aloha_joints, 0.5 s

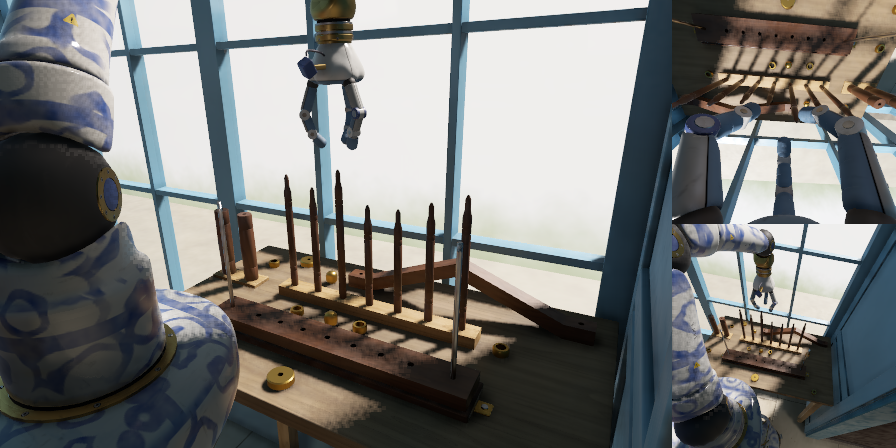R joints -36 28 -50 89 22 74 -82, 528 -2 347, -1 -1 -100, 43 90 -1, 47, tips 0 -39 147, 24 14 147, -24 14 147. Torso joints 571. Base. Camera -124 -413 473, 79 51 -34, 53 -85 -4
[-0.627, 0.486, -0.876, 1.555, 0.376, 1.287, -1.429, 0.33, 0.000, -0.039, 0.147, 0.024, 0.014, 0.147, -0.024, 0.014, 0.147, 0.571, 0.000, 0.000, 0.000]

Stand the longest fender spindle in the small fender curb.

[-0.602, 0.601, -0.833, 1.448, 0.446, 1.287, -1.323, 0.07, 0.000, -0.020, 0.144, 0.012, 0.006, 0.142, -0.011, 0.006, 0.142, 0.571, 0.000, 0.000, 0.000]
